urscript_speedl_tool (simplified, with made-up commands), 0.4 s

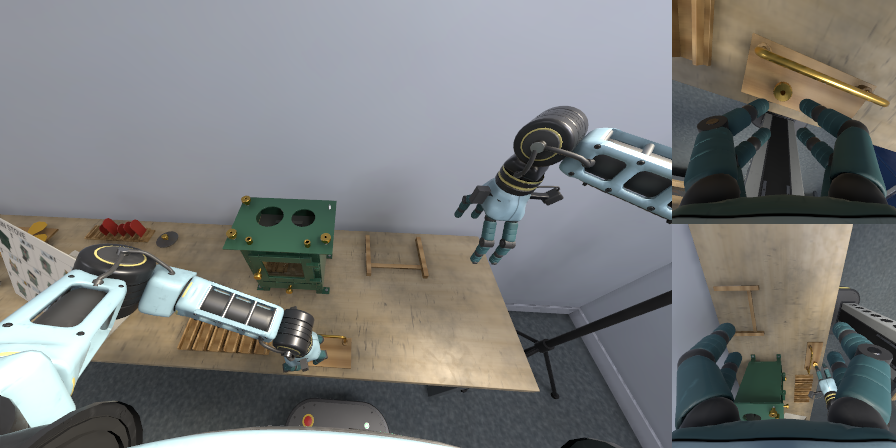R 293 400 308, -2 100 -1, -5 -1 -100, 101, tips 19 -59 131, 19 59 131, -19 59 131, -19 -59 131. L -81 708 139, 0 100 0, 96 0 29, 31, tips 19 24 131, 19 -23 131, -19 -23 131, -19 23 131. Base. Camera 783, 0 77 64, 100 0 0

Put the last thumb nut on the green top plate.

right: speedl(in_tool([0.000, 0.000, 0.000, 0.00, 0.00, 0.00]), a=5)
right: rq_move(23)
right: set_thumb([0.000, 0.000, 0.000])
right: set_index([0.000, 0.000, 0.000])
right: set_middle([0.000, 0.000, 0.000])
right: set_ring([0.000, 0.000, 0.000])
left: speedl(in_tool([0.000, -0.002, 0.077, 0.00, 0.00, 0.00]), a=5)
left: rq_move(185)
left: set_thumb([0.000, 0.000, 0.000])
left: set_index([0.000, 0.000, 0.000])
left: set_middle([0.000, 0.000, 0.000])
left: set_ring([0.000, 0.000, 0.000])
set_base([0.000, 0.000, 0.000])
